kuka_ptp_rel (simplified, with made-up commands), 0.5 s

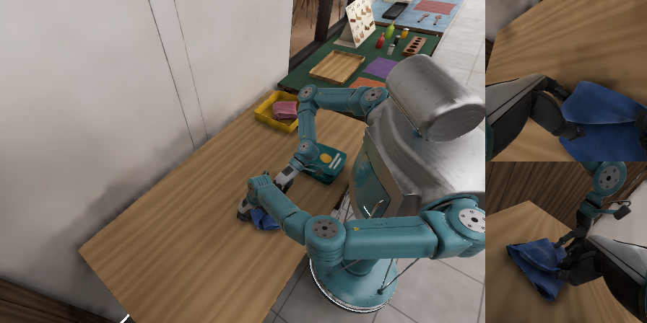R joints 66 54 -94 132 1 -50 79, 435 -90 849, 24 26 -93, 83 44 34, 0, tips 16 36 125, 24 51 126, 3 50 126. L joints 94 3 -105 67 78 -67 65, 536 -21 832, -39 3 -92, -92 8 39, 73, tips 15 -3 124, 21 -90 125, 4 -91 125. Torso joints 265. Base. Camera 548 473 1719, 3 -66 -75, -100 4 -7

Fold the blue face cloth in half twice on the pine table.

L: PTP_REL {A1 0.37, A2 1.77, A3 -0.33, A4 4.90, A5 -1.31, A6 -0.42, A7 3.78}
L: GRIP(72.4)
